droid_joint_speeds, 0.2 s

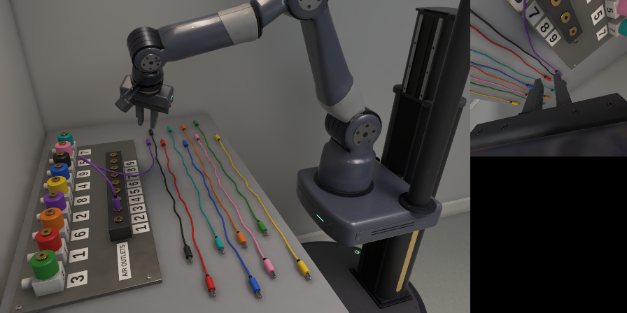R joints 2 34 68 -29 76 -61, 570 -125 134, 4 -47 -88, 90 -36 24, 21. Torso joints 354. Base. Camera 625 751 498, -27 -84 -48, -95 31 0

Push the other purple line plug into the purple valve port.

[0.08, 0.23, 0.18, -0.74, -0.15, -0.46, 0.81, 0.000, 0.000, 0.000, 0.00]
